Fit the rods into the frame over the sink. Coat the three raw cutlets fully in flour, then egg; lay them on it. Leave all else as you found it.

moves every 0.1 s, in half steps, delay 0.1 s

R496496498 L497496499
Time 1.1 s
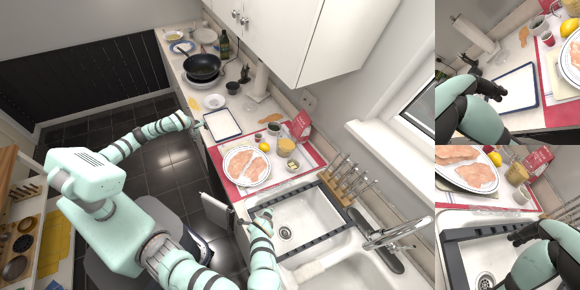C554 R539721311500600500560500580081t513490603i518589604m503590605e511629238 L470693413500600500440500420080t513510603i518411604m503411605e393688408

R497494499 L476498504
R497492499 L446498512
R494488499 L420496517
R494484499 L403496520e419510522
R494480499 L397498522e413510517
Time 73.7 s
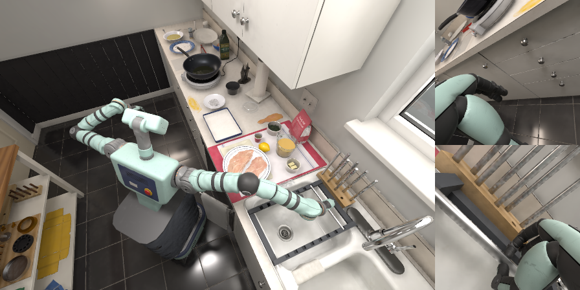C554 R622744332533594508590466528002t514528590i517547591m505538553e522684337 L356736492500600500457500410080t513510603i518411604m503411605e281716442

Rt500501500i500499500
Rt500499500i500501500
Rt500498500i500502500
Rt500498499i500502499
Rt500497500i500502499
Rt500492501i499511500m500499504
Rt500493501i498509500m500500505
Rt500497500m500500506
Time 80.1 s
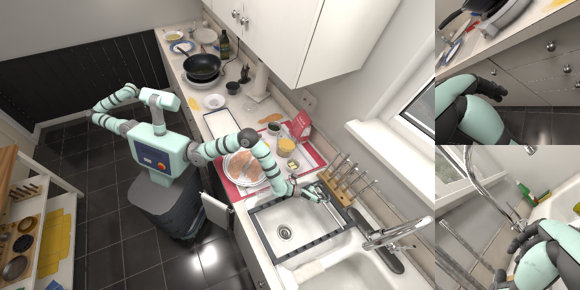C554 R614715341593500537537500407015t514520590i514559591m505536562e526669384 L365736528500600500458500409080t513510603i518411604m503411605e291716477

Rt500497504i499504506m500500504
Rt500489511i500514512m499504519
Rt500478514i501524513m498523537
Rt500474509i504525507m498542537
Rt500479503i504515502m499550525
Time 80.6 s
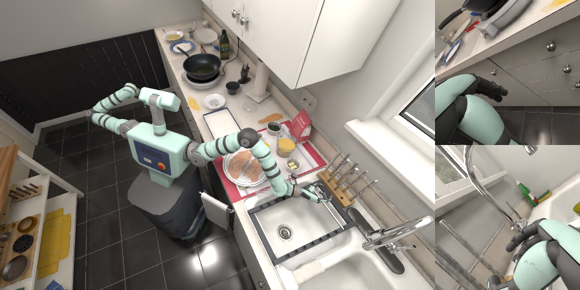C554 R614715341593500537537500407032t514511601i514572603m505539581e526669384 L365736528500600500458500409080t513510603i518411604m503411605e291716477

Rt499489499i503507499m500532508
Rt499495499m500518501
Rm500507499
hold
hold
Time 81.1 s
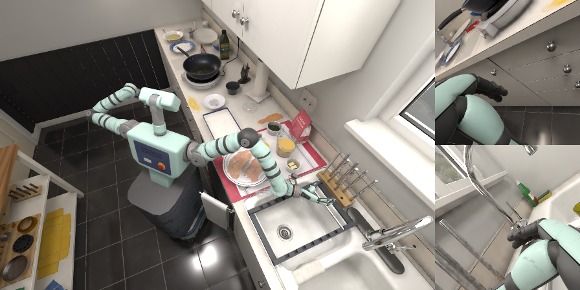C554 R614715341593500537537500407081t513490603i518589604m503588606e526669384 L365736528500600500458500409080t513510603i518411604m503411605e291716477

R506498501t500502501i500496501m500498500
R513498506t500507501i500490501m500492500
R515498509t500511501i500486501m500488500
R515498509t500512501i500488500m500488500
R516498506i500489500m500488500
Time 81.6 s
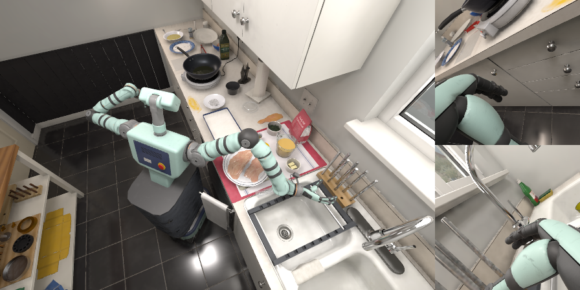C554 R616715342593500537537500407074t513494604i518579606m503583605e526670384 L365736528500600500458500409080t513510603i518411604m503411605e291716477

R514498507t500507499i500489500m500488500
R514498507t500503498i500488500m500488500
R514500507t500507499i500489500m500488500
R514500507t500511500i500495500m500495500
R516498506t500512500i500496500m500495500
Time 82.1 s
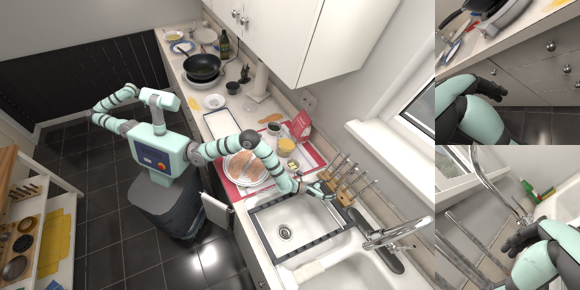C554 R621715345593500537537500407045t513506604i518562606m503565605e528671383 L365736528500600500458500409080t513510603i518411604m503411605e291716477

R516498506t500504500m500499500
R514498507t500503499i500495499m500496499
R513498506t500501500i500499500m500498500
R513498506t500504500m500498500
R507498503t500503500i500499500
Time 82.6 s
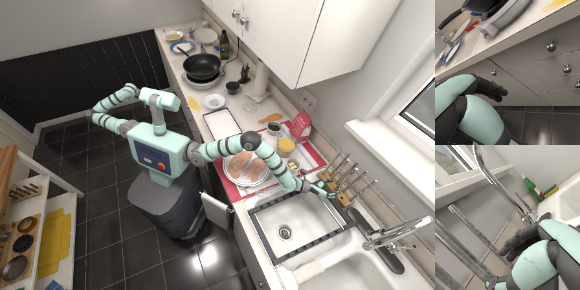C554 R626716347593500537537500407030t513516604i518557605m503559605e529673383 L365736528500600500458500409080t513510603i518411604m503411605e291716477

Rt500510498i500494498m500497499
R499496498t500501500i500500499m500499500
Rt499500500i500503500
Rm500501501
hold
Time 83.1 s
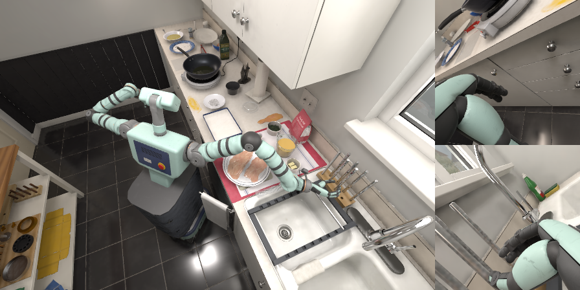C554 R627716348593500537537500407023t513521604i518556604m503558605e529674383 L365736528500600500458500409080t513510603i518411604m503411605e291716477

R500498500t500502500i500499500m500499500
R514498507t500504500
R528496513t500501501
R528496510t500504500i500498500m500498500
R523498509t501510498i500494499m500495499
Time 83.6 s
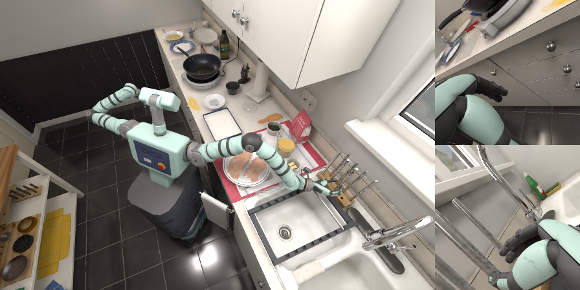C554 R631716349593500537537500407022t513522604i518557605m503557605e530675382 L365736528500600500458500409080t513510603i518411604m503411605e291716477

R520496508t500500499i500500501m500499500
R516496506t500497500m500501500
R508496502i500503501
R502496499t500497501
hold
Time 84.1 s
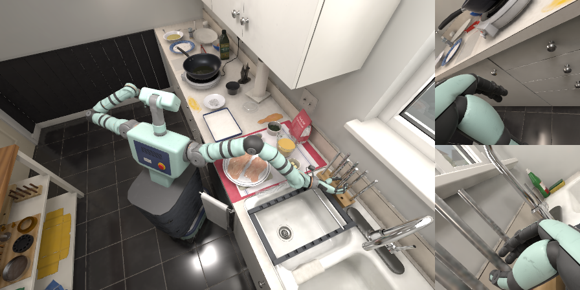C554 R636716351593500537537500407021t513523604i518556606m503556605e532678381 L365736528500600500458500409080t513510603i518411604m503411605e291716477

hold
Rt500503500i500496500m500497500
Rt500506500i500494500m500495500
Ri500494500
Rt500505500i500494500m500495500
Rt500504500i500494500m500495500
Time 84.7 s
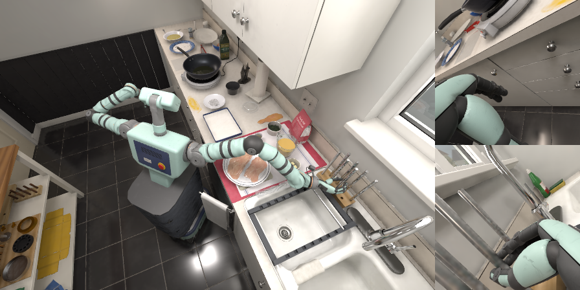C554 R636716351593500537537500407012t513527605i518551606m503552605e532678381 L365736528500600500458500409080t513510603i518411604m503411605e291716477

Rt500504500i500493500m500495500
Rt500500499i500499499m500495500
Rt500507498i500495498m500499499
Rt501514495i499492496m500498498
Rt502519493i499489495m500497497
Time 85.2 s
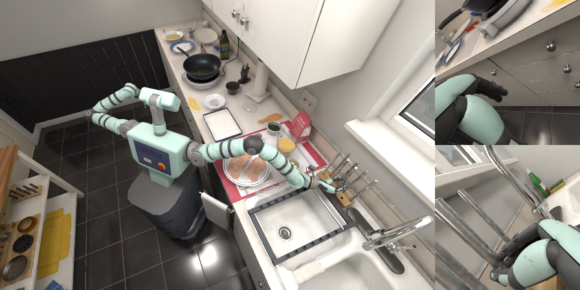C554 R636716351593500537537500407009t513527605i518548606m503549606e532678381 L365736528500600500458500409080t513510603i518411604m503411605e291716477

Rt502518494m500496498
Ri500488496m501495498
Rt502516494
hold
hold
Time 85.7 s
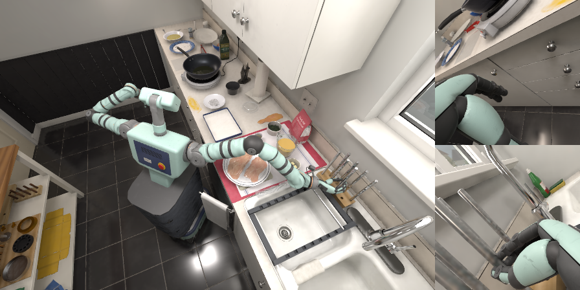C554 R636716351593500537537500407007t513529604i519548606m504549605e532678381 L365736528500600500458500409080t513510603i518411604m503411605e291716477

R497480499
R497464499
R497458499
R496458498
R499462498
